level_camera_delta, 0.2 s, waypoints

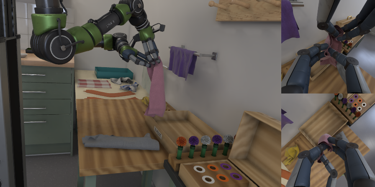R 78 122 933, 43 88 -17, -36 0 -93, 0, tips 0 -4 142, 12 7 145, -12 6 145. L 52 150 973, 82 34 -45, -48 0 -88, 0, tips 0 5 142, 12 -8 145, -12 -8 145. Camera 455, 3 28 96, 99 -10 0

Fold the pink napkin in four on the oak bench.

R494504500480472493500t500509495i500491496m500492497 L494501507503501499500t500491496i500509496m500509496
